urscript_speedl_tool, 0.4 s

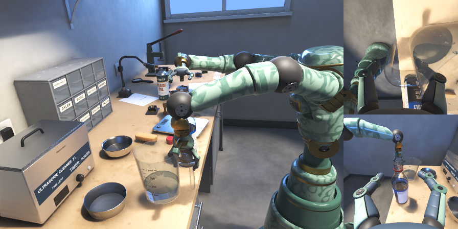R 13 242 845, -8 12 -99, -100 0 8, 52, tips 0 -32 96, 0 31 97. L 6 393 546, 1 100 0, -93 1 38, 40, tips 0 27 96, 0 -24 96. Camera 519, -3 41 91, 100 7 0

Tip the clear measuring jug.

speedl(in_tool([0.000, 0.000, 0.000, 0.00, 0.00, 0.00]), a=5) # right
rq_move(95) # right
set_thumb([0.000, 0.000, 0.000]) # right
set_index([0.000, 0.000, 0.000]) # right
speedl(in_tool([0.000, 0.000, -0.006, -0.02, 0.00, 0.00]), a=5) # left
rq_move(178) # left
set_thumb([0.000, 0.000, 0.000]) # left
set_index([0.000, 0.000, 0.000]) # left
